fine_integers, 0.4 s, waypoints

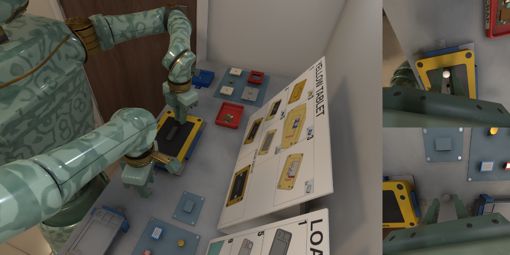R 435 -58 39, -1 0 -100, 14 -99 0, 34. L 429 206 42, -2 -1 -100, 88 -48 -1, 17. Camera 646 -330 565, -23 68 -70, 95 31 -1
43533,-5828,3926,-31323,-2199,125,3387,42943,20576,4220,26986,16073,-341,1672

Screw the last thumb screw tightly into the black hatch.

43535,-5803,3924,-31325,-2203,125,3387,43002,20579,4266,31274,1199,-270,876
